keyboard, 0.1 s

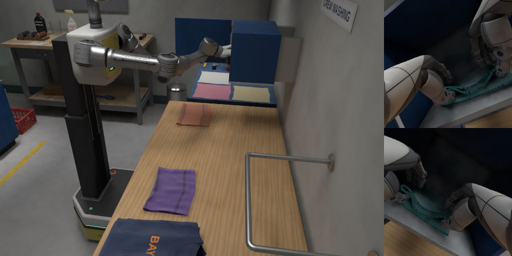R 281 583 1700, 46 89 7, 89 -45 -8, 32, tips 15 26 134, 25 74 136, 6 74 136, -11 74 131. L 303 578 1815, 71 68 -20, -69 73 5, 31, tips 15 -27 134, 25 -74 135, 7 -74 135, -11 -74 131. Base. Camera 1749, 0 51 86, 100 -1 0

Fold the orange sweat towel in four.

R> a5 r3 w1 x1 L> a6 r3 w1 x1
